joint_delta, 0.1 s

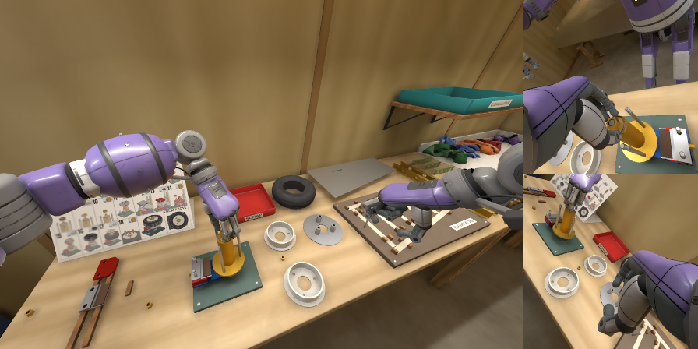R joints 92 84 -63 122 98 -60 -9, 419 -263 1067, 0 1 -100, 70 71 0, 20, tips 17 23 106, 17 71 107, 6 43 74, -10 40 66. L joints 105 39 -85 85 121 -86 -84, 457 109 1007, 0 1 -100, 63 78 1, 23, tips 15 -28 124, 24 -66 125, 6 -67 125, -11 -42 57. Torso joints 465. Base. Head 1 33. Camera 159 2 1374, 84 2 -54, 2 -100 0

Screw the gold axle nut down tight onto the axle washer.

R503501502502501497502501t500500500i500500500m500500500r500500499 L508600481631455691764505t500502500i500497500m500498500r501502506 T499 B500500500 E501499
